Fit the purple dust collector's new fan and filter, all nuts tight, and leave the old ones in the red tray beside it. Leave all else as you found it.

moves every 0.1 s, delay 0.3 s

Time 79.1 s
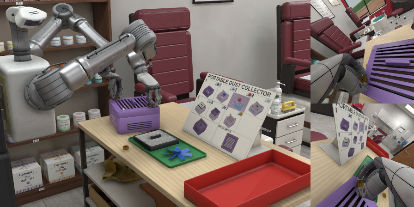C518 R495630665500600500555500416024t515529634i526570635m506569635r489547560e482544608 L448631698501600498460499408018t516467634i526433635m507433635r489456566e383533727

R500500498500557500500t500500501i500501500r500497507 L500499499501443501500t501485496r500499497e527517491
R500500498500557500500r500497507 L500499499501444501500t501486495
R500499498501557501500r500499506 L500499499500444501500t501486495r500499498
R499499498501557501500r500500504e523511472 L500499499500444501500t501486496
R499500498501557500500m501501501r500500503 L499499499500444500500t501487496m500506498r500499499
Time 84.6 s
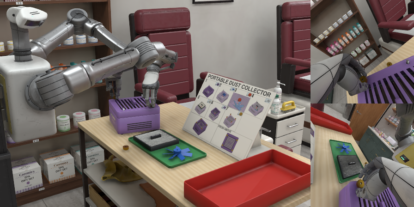C518 R495630666500600500459500409030t515528634i526574635m506573635r489544567e484560612 L448631699500600500556499417017t516466634i526435635m507432635r489454560e401539720

R499500497501557501500i500499500r500500501 L499499498500444500500t500487496
R500499497502557501500t501504500i500496500m500496500r500500501e525497450 L499499498500444500500t500487496e489515514
R500499497502557501500i500495500m500495500 L499499497499444500500t500487496
R499499497502552501500t501504500i500495500m500495500 L499499497499449499500t500487496
R499499498502544501500t501504500i500495500m500495500 L500499498500457499500t500488496
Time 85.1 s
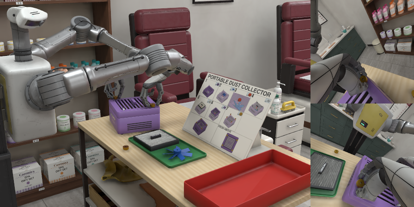C518 R495631666501600499401501490029t515528634i526573635m506574635r489543571e496565595 L448631699500600501600500507017t516466634i526434635m507432635r489454560e403549723

Rt500501500i500495500m500496500 Lt500494499i499503499m500503499
R500498498502499501500t500504499i499498499m500499499r500500499 L501498497499503499500t500500501i500499500m500499500
R501499498501475501500t501510497i499497498m500497498r500500497 L501498497499527499500t500501500e519498489
R501500498500456500500t501512496i499497498 L501498498500546500500i500499500m500499500
R500499499500446500500t500509497i499495498m500496498r500500497 L500498498501555500500t500500499i500499500m500499500
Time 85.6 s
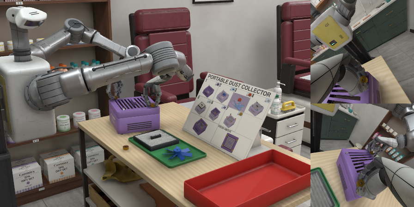C518 R495631666500600499417501555020t515531635i526567636m506567636r489543571e503559573 L448631699500600501573500569018t516467634i526434635m507432635r489454560e392552731

R499499499500443500500t500508498i499492498m500494498r500500497 L499498499501558500500t500501500m500497500e524489480
R498499498500443499500t500509498m500493497r500500497 L499498499501559500500t499504500i499496499m500495500r500501502
R498499498499443498500t500510498r500500497 L499498499501558500500r500502505
R499499498499443498500t500511497r500501497e470495544 L500498498501558500500m500498500r500501506e504484489
R499499498499443498500t500512496m500495498r500501497 L500498499502558501500r500501506
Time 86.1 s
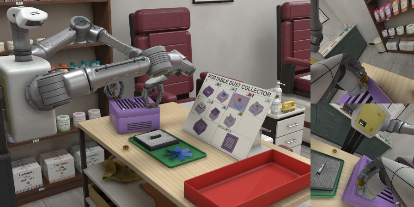C518 R495631666499600501404499473018t516534633i525569635m506568635r489543567e497566593 L448631699501600499599499489023t515469634i526431636m507429635r489454560e402549724

R500498498499443498500t500512496r500501497 L500498499502558500500t500501500r500501506
R500499498499443498500t500512496 L500498499501558500500e483484504
R500499498499443498500t500513497i499495499m500496499r500501498 L499498499501558500500
R500498498500444499500t500512497 L500497499501558500500r500500501
R500498498500444500500t500513497r500502499 L500498499501558500500e459493517
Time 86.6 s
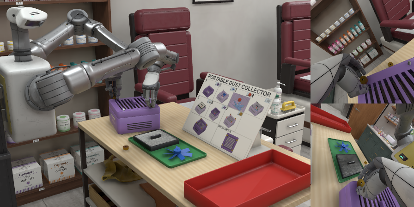C518 R495631666499600501476501403018t516533634i525567635m506566634r489545562e485561611 L448631698500600499541499409030t515472634i525426635m507426635r489456569e401540720

R500499498500444499500t500513496e498470485 L501499498501558499500i500499500m500501500
R500499498500444499500t500513496 L500499498501558499500t501496500i500503500m500505500
R500499498500444500500t500513496 L499499499501558499500i500506500m500505500e442507522
R501499498500449500500t500513496 L499499500501553499500t501496500i500509500m500505500
R501499498500458500500t500511497m500497498 L500498499500545499500t501496500i500504500m500505500
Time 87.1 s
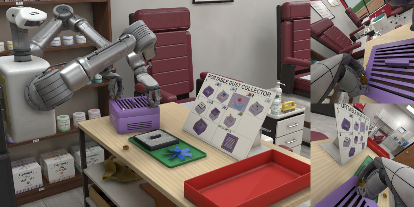C518 R495631666500600500572500431018t516532634i525567635m506566635r489547560e482545608 L448631698499600499441499419030t515472634i525426635m507426635r489456571e383535728

R500498498501478500500t500505499i500498499m500499499 Lt500501500i500504500m500502500
R500498498501502500500t500501500i500501500m500501500 L501499500500500498500t500497499i500501500m500502499
R501498498501527501500t500499500 L500499499500475499500t501491498i499503499m500504498r500500497e521495495
R501498498500546500500i500501500m500501500 L500499499500456500500t501486496i499504498m500505497
R500499499500555500500t500500499i500502500 L501499499501446500500t501486496i499505498r500500497
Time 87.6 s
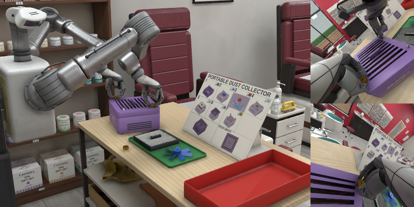C518 R495631666500600500600500492019t516532634i525567635m506566634r489547560e486536595 L448631698499600500403499475021t515469634i526433635m507432636r489456571e361538736

R500500499500557500500t500500499i500503500m500502500 L501499499502443500500t501488496i499506498m499505498r500500497e561495478
R500500499500557500500t500498499i500504500m500504500 L501498498502443501500t501486496i499507498m499506498r500500497
R499500498500557500500t500498500 L501498498502444501500t501486496r500500497
R499500499500558500500t500498500 L501498499502443501500t501486496r500499497e545509481
R499500499501557500500t500499500i500502500m500502500r500499503 L500498499501443501500t501487496r500499497
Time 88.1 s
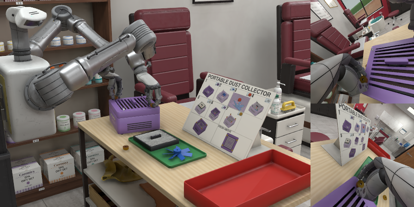C518 R495630666500600500558500419024t515529634i525570635m506568635r489547560e482544607 L448631699501600498456499410018t516467634i525433635m507433635r489456567e381536729

R499500499501557501500t500501500r500499506 L500499498501444501500t501486496r500499497
R499500498501558501500t500501501i500501500m500502501r500499506e513527493 L500499499501444501500t501486496e522518494
R500500498500558501500r500499506 L500499499500443501500t500487496r500499498
R499499498500557501500r500498505 L500498498500443501500t500487496
R500499498501557501500r500498504 L500499499500444500500t500487497r500498499
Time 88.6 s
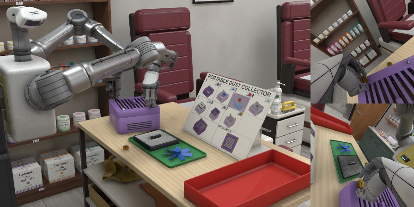C518 R495630666500600500459500409029t515528633i525574635m506572635r489546565e485560611 L448631699501600500555499417017t516467634i526433635m506433635r489455562e401540721

R500500498501558501500t500501500m500499500 L500499499500444500500t500488497e495516511
R499499497501558501500t501504500i500496500m500495500 L500499498499444500500t500488497
R499499498501558501500t501505500 L500499499499444500500t500488497
R499499498502552501500t501505500i500495500m500494500e516490451 L499499499500450499500t500488497i498508498
R499499498502544501500t501504500i500495500m500495500 L499499499500457499500t500489497m500505498
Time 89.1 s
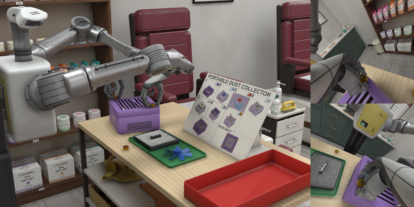C518 R495631666501600499401501490029t515528634i525574635m507573636r489543571e496565595 L448631699500600501600500507017t516466634i526432635m506433635r489453560e403549724

R500498498502524502500t500499500i500495500m500499499 Lt500495498i499503499m500502499
R501498499502500502500t500503499i500499500m500497498 L500498499499502500500t500499500i501500500m500499500e504500498
R501500499501475501500t501509497i499498499m500494497r500500498 L501498498499527500500t500500499i501499500e520497488
R501500499500456500500t501514496i499496498m500492497r500500497 L500498498500545500500i500499500m500499500
R500499499500446500500t501513496i499493497m500491497r500500497 L499498499500555500500t500501500i499499500m500499500
